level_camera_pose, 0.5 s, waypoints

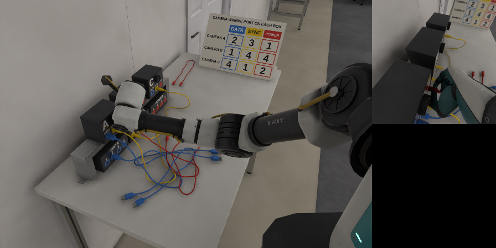R -213 604 753, -49 87 1, 44 23 87, 1, tips 17 35 106, 18 56 108, 7 45 63, -11 43 56, -22 42 51. Base. Camera 722, 0 62 79, 100 -1 0
R447651438451587501544523587001t500500500i500500500m500500500r500500500l500500500 B500500500

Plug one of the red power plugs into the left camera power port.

R445651439451587501544523587000t505521487i505479485
